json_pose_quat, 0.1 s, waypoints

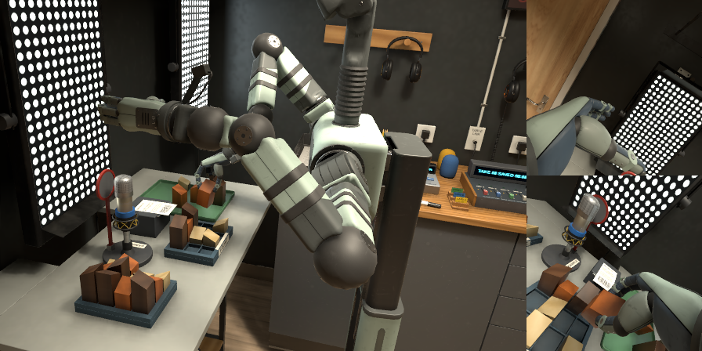R 417 -98 175, 12 14 -98, 97 -25 8, 33, tips 13 16 104, 20 62 105, 6 62 105, -9 36 47. L 471 309 515, 45 -89 -9, -90 -44 -4, 81, tips 13 10 103, 18 -89 104, 3 -89 105, -11 -90 102. Base. Camera 174 1060 710, 6 -92 -38, -99 -10 7
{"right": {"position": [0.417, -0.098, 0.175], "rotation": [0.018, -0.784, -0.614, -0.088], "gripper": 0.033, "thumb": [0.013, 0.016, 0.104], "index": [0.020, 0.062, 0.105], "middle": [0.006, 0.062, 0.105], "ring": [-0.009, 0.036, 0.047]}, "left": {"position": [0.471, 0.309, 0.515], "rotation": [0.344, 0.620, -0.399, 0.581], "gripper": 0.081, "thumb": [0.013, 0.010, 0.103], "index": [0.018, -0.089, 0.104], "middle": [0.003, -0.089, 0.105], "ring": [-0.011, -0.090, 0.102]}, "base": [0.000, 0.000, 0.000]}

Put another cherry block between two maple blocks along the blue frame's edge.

{"right": {"position": [0.384, -0.071, 0.141], "rotation": [0.096, -0.746, -0.657, -0.044], "gripper": 0.019, "thumb": [0.014, 0.031, 0.101], "index": [0.019, 0.053, 0.104], "middle": [0.005, 0.054, 0.103], "ring": [-0.009, 0.035, 0.047]}, "left": {"position": [0.472, 0.310, 0.514]}, "base": [0.000, 0.000, 0.001]}
